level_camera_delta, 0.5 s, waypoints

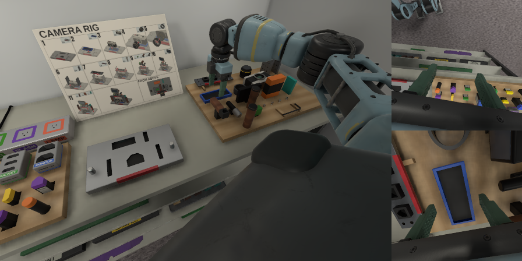R 86 398 597, -2 100 -1, 39 0 -92, 78. L -358 194 -82, 0 100 0, -96 0 -29, 70. Base. Head -42 48. Camera 462, 0 74 67, 100 0 0

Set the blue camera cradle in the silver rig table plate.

R501531500501500497500 L500500500500500500500 E501500
